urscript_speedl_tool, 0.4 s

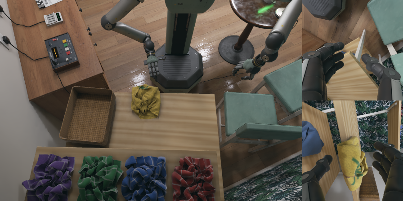R -3 1237 674, 18 13 -97, -9 -99 -15, 85, tips 0 -52 145, 23 51 147, 0 51 147, -23 51 147. L 499 1107 610, -25 97 6, 72 23 -66, 36, tips 0 28 145, 23 -26 146, 0 -26 147, -23 -26 146. Base. Camera 2008, -2 93 38, 100 3 0

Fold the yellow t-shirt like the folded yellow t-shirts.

speedl(in_tool([-0.124, -0.046, -0.062, -0.12, -0.40, -0.17]), a=5) # right
rq_move(82) # right
set_thumb([0.000, 0.000, 0.000]) # right
set_index([0.000, 0.000, 0.000]) # right
set_middle([0.000, 0.000, 0.000]) # right
set_ring([0.000, 0.000, 0.000]) # right
speedl(in_tool([0.000, 0.000, 0.000, 0.00, 0.00, 0.00]), a=5) # left
rq_move(182) # left
set_thumb([0.000, 0.000, 0.000]) # left
set_index([0.000, 0.000, 0.000]) # left
set_middle([0.000, 0.000, 0.000]) # left
set_ring([0.000, 0.000, 0.000]) # left
set_base([0.000, 0.000, 0.000])
